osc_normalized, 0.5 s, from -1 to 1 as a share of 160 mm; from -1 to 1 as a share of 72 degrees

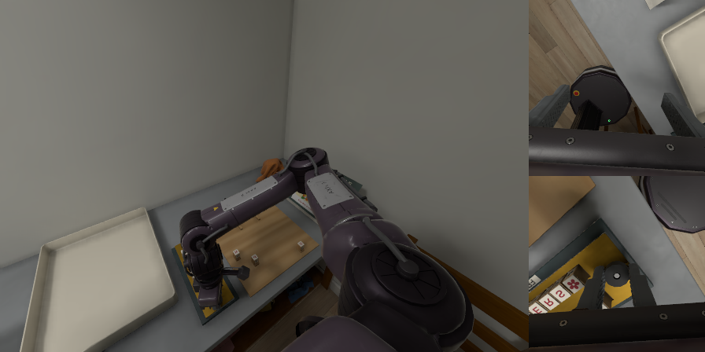R 391 -176 43, 0 0 -100, -71 70 0, 28. L 443 267 292, 0 0 -100, 67 -75 0, 110. Base. Camera 113 -66 668, 54 -61 -58, -75 -66 0

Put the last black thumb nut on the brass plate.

[0.000, 0.000, 0.000, -0.003, 0.000, -0.560, 0.23, 0.000, 0.002, 0.000, 0.000, 0.000, 0.000, -1.00, 0.000, 0.000, 0.000]
